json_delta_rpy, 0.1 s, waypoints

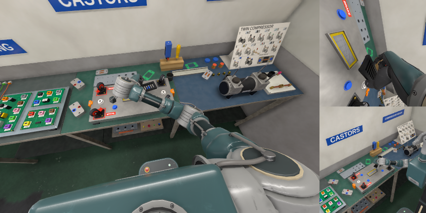R 566 17 143, 14 -54 -83, 97 24 1, 36, tips 15 11 124, 15 80 125, 6 45 63, -10 43 56, -22 41 51. Base. Head -10 60. Camera 138 -13 657, 48 -9 -87, -17 -98 0

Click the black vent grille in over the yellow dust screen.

{"arm": {"position": {"x": 13.7, "y": 80.1, "z": -36.8}, "rotation": {"roll": -0.4, "pitch": 0.1, "yaw": -6.5}, "grip": 0.22, "thumb": {"thumb_x": -1.0, "thumb_y": 12.0, "thumb_z": -1.0}, "index": {"index_x": 1.0, "index_y": -12.4, "index_z": -1.2}, "middle": {"middle_x": 0.0, "middle_y": 0.1, "middle_z": 0.0}, "ring": {"ring_x": -0.1, "ring_y": 0.3, "ring_z": -0.2}, "little": {"little_x": 0.8, "little_y": -0.9, "little_z": 0.7}}, "base": {"forward": 0.1, "left": -0.2, "turn_left": 0.0}, "head": {"pan": 0.1, "tilt": -0.1}}
